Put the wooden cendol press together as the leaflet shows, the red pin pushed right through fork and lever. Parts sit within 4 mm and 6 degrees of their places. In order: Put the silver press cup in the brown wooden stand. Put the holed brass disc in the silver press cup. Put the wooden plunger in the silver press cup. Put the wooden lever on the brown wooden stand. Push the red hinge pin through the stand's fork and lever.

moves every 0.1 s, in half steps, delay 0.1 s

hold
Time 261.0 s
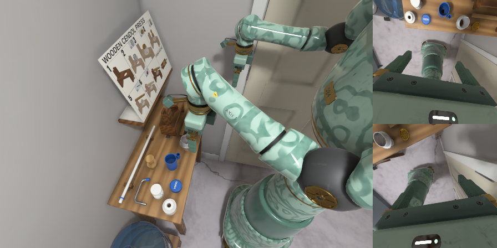C552 R552626416500600501536499593110e621572390 L506616329501600501536499593110e553568275

hold
Le485498488
hold
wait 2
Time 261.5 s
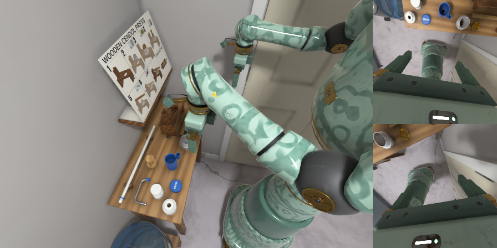C552 R552626416500600501536499593110e621572390 L506616329500600500536500593110e551568273

R502498499
hold
hold
B501501501
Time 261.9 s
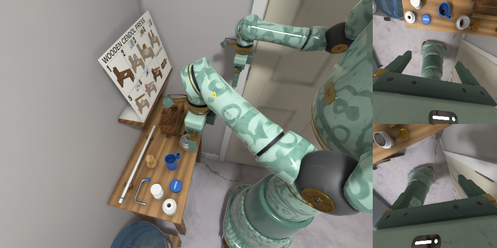C552 R553626416500600501536499593110e621572390 L506616329501600500536499593110e551568273

B504504506
B509508513
B514514522
B519520529
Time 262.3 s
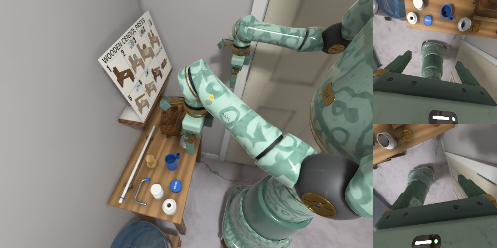C552 R548626414500600501534499594110e617572389 L503616325500600500534500594110e550568271

B523524536
L497500495 B526527540
B528529543
B528530544
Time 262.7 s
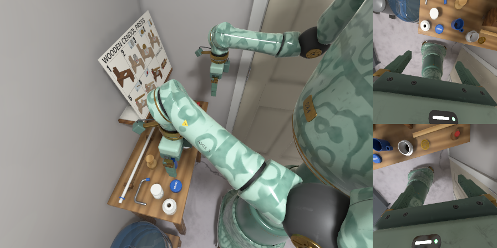C552 R523626401500600501524499597110e597572385 L488616308501600501524499597110e542568260

B527529543
B525526540
B523523536
B519519530
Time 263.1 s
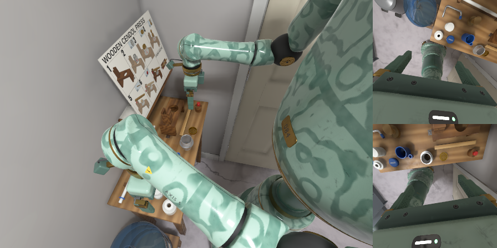C552 R498626383500600501512499599110e573572376 L474616286501600501512499599110e533568246

B514515522
B509509513
hold
hold
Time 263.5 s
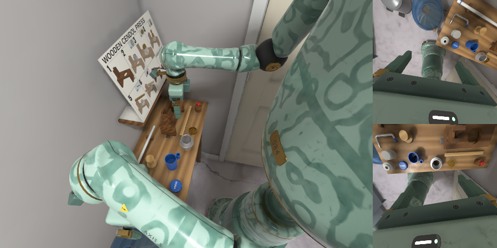C552 R486626373500600501506499600110e560572369 L469616276501600501506499600110e529568237

hold
hold
hold
hold
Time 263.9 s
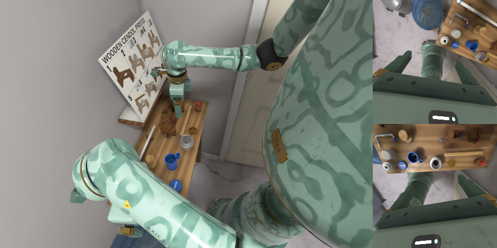C552 R487626374500600501506499600110e560572370 L469616277500600501506499600110e529568237

hold
hold
hold
R500502500 L500502500
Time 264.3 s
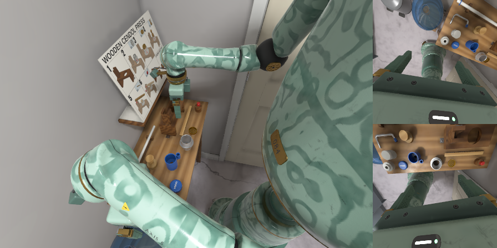C552 R487626374500600501506499600110e560572370 L469616276500600501506499600110e529568237

R500512498e500512502 L500512498e500512500
R500524498e501524504 L500524498e500526500
R502536500e501538504 L502536500e500540500
R500542502e501542504 L500542502e500544500
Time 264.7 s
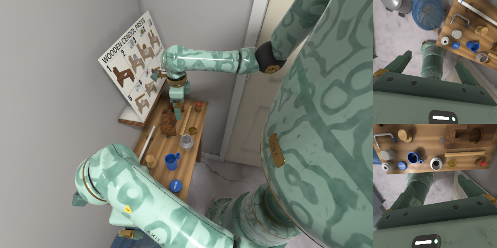C552 R487630374500600501506499600110e560574370 L469619276500600501506499600110e529570237

R502552501e501544504 L500552500e500546498
R500554500e501542504 L500554500e500544498
R500548500e501542504 L502550500e500544498
R500542500e500542502 L502544500e500544500
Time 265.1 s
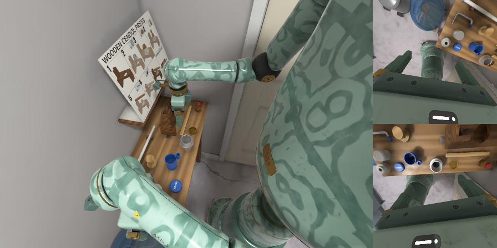C552 R487640374500600501506499600110e560583371 L469630276501600501506499600110e529580237

R500542500e500542502 L500542500e500544500
R502542500e500542502 L500540500e500544500
R500542500e500542502 L500540500e500544500
R500542498e500542502 L500542500e500544500
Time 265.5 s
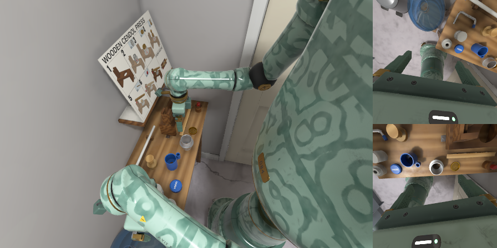C552 R487649374500600501506499600110e560592371 L469639276500600501506499600110e529589236

R500540498e499542504 L500542500e500544500
R502540500e501542504 L500542500e500544500
R502542501e500542502 L502542500e500544500
R500542500e500542502 L502540500e500544500
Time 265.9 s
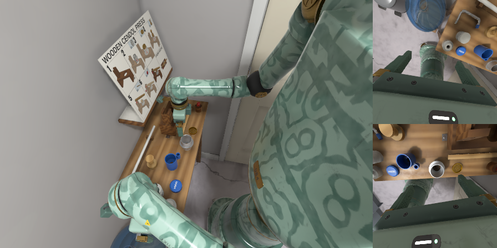C552 R487658374500600501506499600110e560601372 L469648276500600501506499600110e529598236

R500542500e499542504 L500542498e500544500
R500542500e499542504 L500542498e500544500
R500542500e501542504 L500542500e500544500
R500542500e499542504 L502542500e500544500
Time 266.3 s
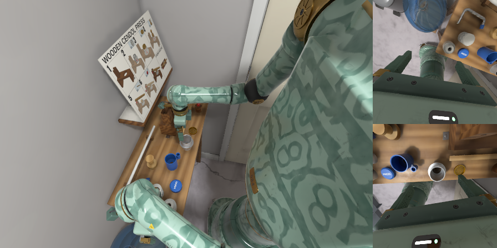C552 R487667374500600501506499600110e560609372 L469657276500600501506499600110e529607236

R502540500e500542506 L502540500e500544502
R502532500e500540508 L500532500e501544504
R502520500e500530508 L500520502e501534504
R500508500e500514506 L500508500e500516502
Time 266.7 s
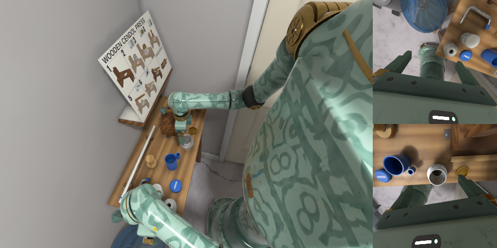C552 R487675374500600501506499600110e560618374 L469665276500600501506499600110e529616237

Re499502504
hold
hold
hold
R504506499502502508470
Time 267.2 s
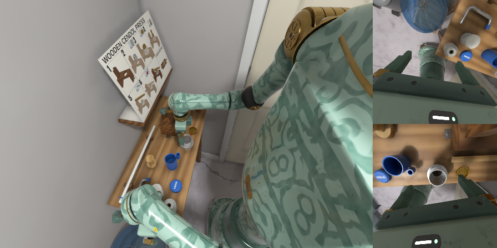C552 R487675374500600501506499600110e560620375 L469665276500600501506499600110e529618237

R510510500502506518500
R516514500505508528500
R521518501504510534500
R523520500505510538500
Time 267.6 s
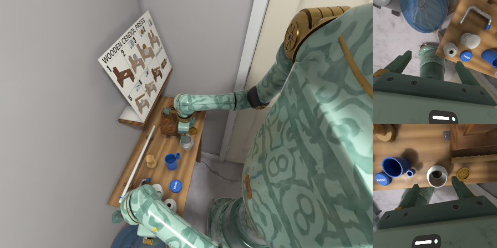C552 R489677374489599503510498599080e568620375 L469665276500600501506499600110e529618237

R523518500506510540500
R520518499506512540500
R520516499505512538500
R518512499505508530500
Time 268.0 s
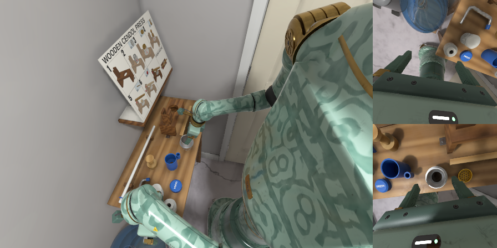C552 R493681374463593508518498598080e585618374 L469665276500600501506499600110e529618237

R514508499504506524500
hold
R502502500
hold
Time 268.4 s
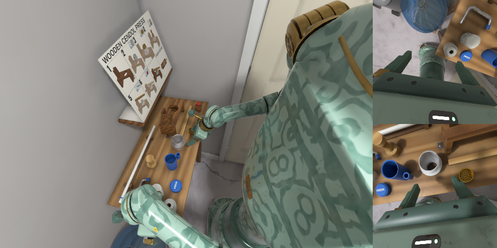C552 R496683374449585512522499597080e594617371 L469665276500600501506499600110e529618237

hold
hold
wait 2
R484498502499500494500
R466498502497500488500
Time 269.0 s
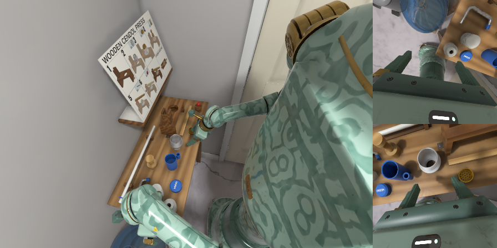C552 R496683374449585512522499597080e594617371 L469665276500600501506499600110e529618237

R443498504497500480500
R433498504496500476500
R439494503495500479500
R455494503496498483500
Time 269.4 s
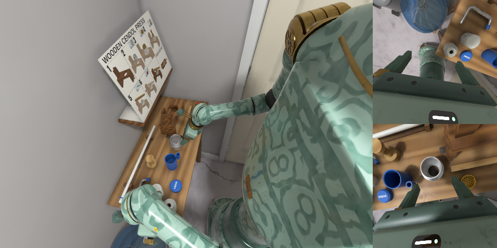C552 R486683375459591511522499597080e580621372 L469665276500600501506499600110e529618237

R478496501
hold
hold
hold
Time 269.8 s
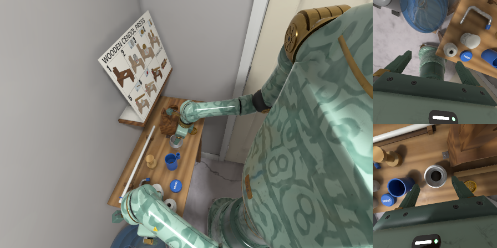C552 R480682375466594509522499598080e570621371 L469665276500600501506499600110e529618237

hold
hold
hold
R495518503500502500500
R487536505
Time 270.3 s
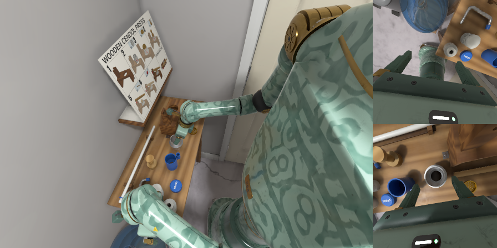C552 R480682375466594509522499598080e571621371 L469665276500600501506499600110e529618237

R484546504
R484542504
R486538503
R490530502
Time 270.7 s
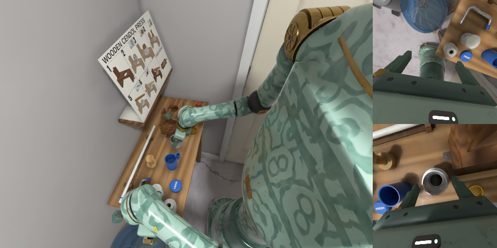C552 R476691376466594509523499597080e566622370 L469665276500600501506499600110e529618237

R494518501
hold
hold
R502498500498500500460
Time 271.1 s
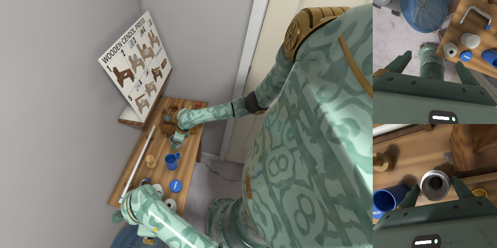C552 R475695377466594509522499597080e563622370 L469665276500600501506499600110e529618237

R500498502498500499460
R500500502500500500460
R500500500502500500490
R501500498500500500490
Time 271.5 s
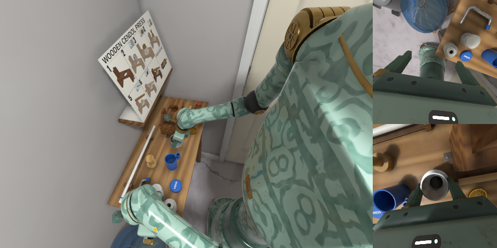C552 R475695377466594509522499597059e563622370 L469665276500600501506499600110e529618237

R500500500500500500490
hold
hold
R500500500
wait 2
R504478501
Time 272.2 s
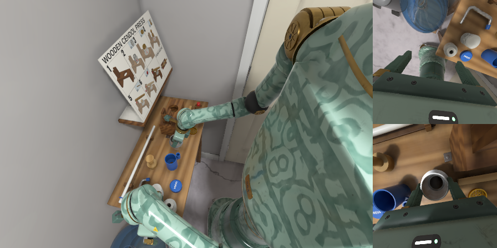C552 R475695377466594509522499597059e563622370 L469665276500600501506499600110e529618237

R512456505500500498500
R525434518499500496500
R537422534497500495500
R542422553499500494500
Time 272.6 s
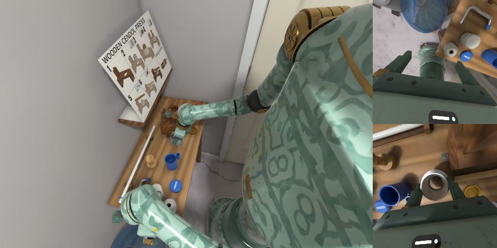C552 R478687378468594508522499597059e567621372 L469665276500600501506499600110e529618237

R540428568499500494500
R529438581499500494500
R515444591
R498454598502500500500
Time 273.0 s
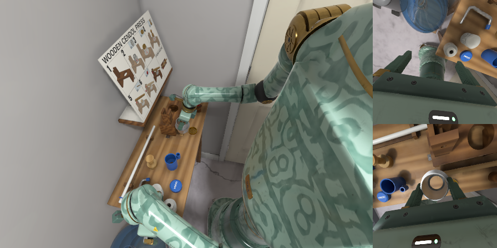C552 R485672391471596507522500597059e574617382 L469665276500600501506499600110e529618237

R482462599
R465470598503500503500
R453478592501500506500 L500500500
R446492580501500506500
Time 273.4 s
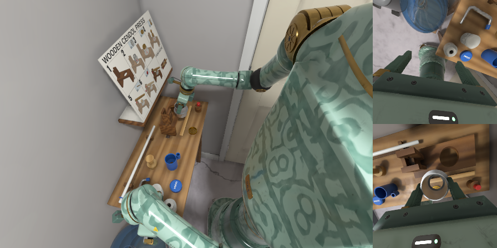C552 R482664411471595508522499597059e569611392 L469665276500600501506499600110e529618237

R446504565501500506500
R459520543503502505500
R475528525
R490522509
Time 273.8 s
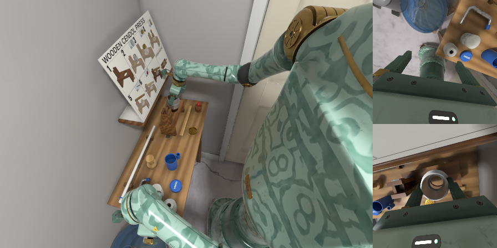C552 R471665425467594508523499597059e557607395 L469665276500600501506499600110e529618237

hold
hold
hold
hold
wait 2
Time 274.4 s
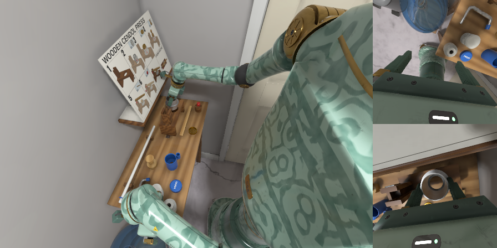C552 R470668427467594509523499597059e555608394 L469665276500600501506499600110e529618237

R501500498
R501506498
R501510498
R500510498
R500508498
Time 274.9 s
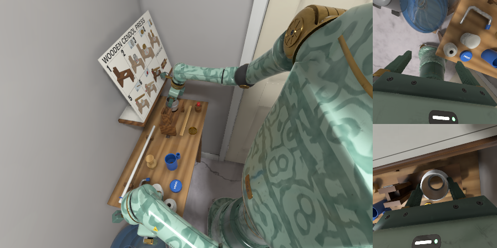C552 R470670426467594509523499597059e555608393 L469665276500600501506499600110e529618237

R502508500
R502510500
R502510500498500500500
R500510498
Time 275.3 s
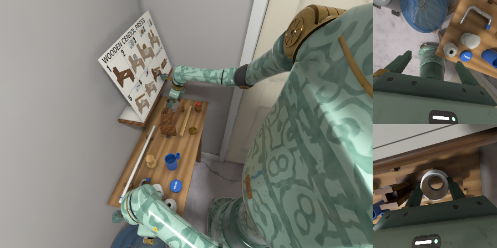C552 R470672426467594509523499597059e555608393 L469665276500600501506499600110e529618237

R500510500
R500510500
R502510500
R501508498
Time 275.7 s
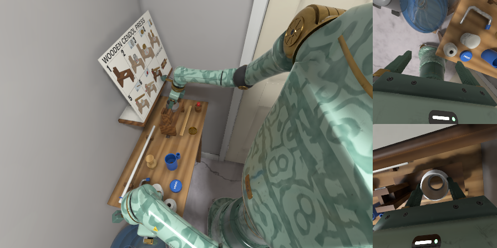C552 R470674426467594508523500597059e554608392 L469665276500600501506499600110e529618237

R502510500
R500510500
R500510500
R500508500
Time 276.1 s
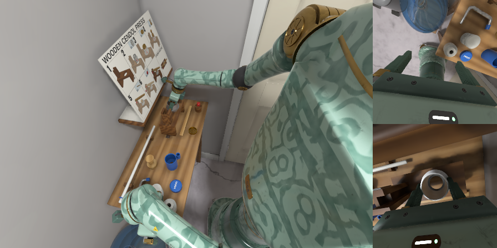C552 R470677426467594508523500597059e553609392 L469665276500600501506499600110e529618237

R502510500
R501510498
R501510498
R500510500
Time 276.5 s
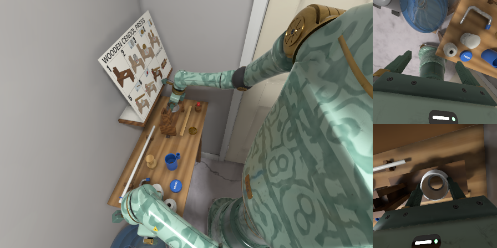C552 R470679426467594508523499597059e552609391 L469665276500600501506499600110e529618237

R500508500
R501506498
R501508498500500500500
R500500500
hold
